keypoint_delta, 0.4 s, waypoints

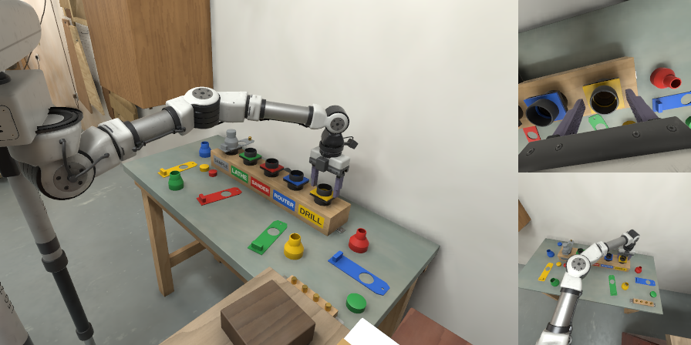R 222 519 834, 1 100 1, 68 0 -73, 73. Base. Camera 640, 2 49 87, 100 -3 0

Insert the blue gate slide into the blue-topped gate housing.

R503465459535499501466500498
